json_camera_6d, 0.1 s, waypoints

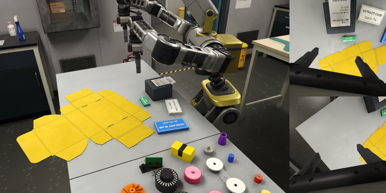R -110 -347 1322, 2 86 50, 8 50 -86, 110. L -34 -153 1126, 2 86 51, 8 51 -86, 110. Base. Camera 623, -2 -86 -51
{"right": {"position": [-0.110, -0.347, 1.322], "rotation": [0.996, -0.062, 0.059, 0.082, 0.501, -0.862], "gripper": 0.110}, "left": {"position": [-0.034, -0.153, 1.126], "rotation": [0.997, -0.058, 0.056, 0.078, 0.506, -0.859], "gripper": 0.110}, "base": [0.000, 0.000, 0.000]}

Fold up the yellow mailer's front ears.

{"right": {"position": [-0.111, -0.345, 1.320], "rotation": [0.997, -0.059, 0.051, 0.074, 0.501, -0.863], "gripper": 0.110}, "left": {"position": [-0.036, -0.152, 1.125], "rotation": [0.997, -0.060, 0.056, 0.078, 0.507, -0.859], "gripper": 0.110}, "base": [0.030, 0.002, 0.137]}
